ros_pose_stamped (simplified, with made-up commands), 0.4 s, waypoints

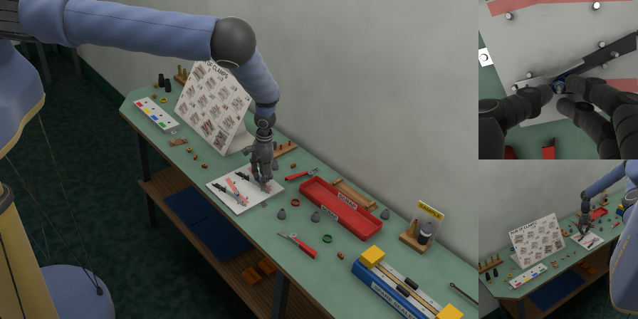R 345 -872 44, -2 -2 -100, 85 52 -3, 8, tips 0 -18 177, 15 17 178, -15 8 177. Base. Camera -939 -1015 1163, 77 14 -63, 20 -98 2
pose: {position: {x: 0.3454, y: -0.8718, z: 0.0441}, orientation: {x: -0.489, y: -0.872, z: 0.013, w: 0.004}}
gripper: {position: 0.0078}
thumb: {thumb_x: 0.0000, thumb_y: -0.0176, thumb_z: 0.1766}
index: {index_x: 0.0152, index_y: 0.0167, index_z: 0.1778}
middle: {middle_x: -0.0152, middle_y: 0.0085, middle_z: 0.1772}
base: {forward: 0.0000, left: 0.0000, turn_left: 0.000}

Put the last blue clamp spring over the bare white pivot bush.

pose: {position: {x: 0.3452, y: -0.8720, z: 0.0390}, orientation: {x: -0.489, y: -0.872, z: 0.014, w: 0.003}}
gripper: {position: 0.0000}
thumb: {thumb_x: 0.0000, thumb_y: -0.0151, thumb_z: 0.1750}
index: {index_x: 0.0152, index_y: 0.0131, index_z: 0.1768}
middle: {middle_x: -0.0152, middle_y: 0.0083, middle_z: 0.1763}
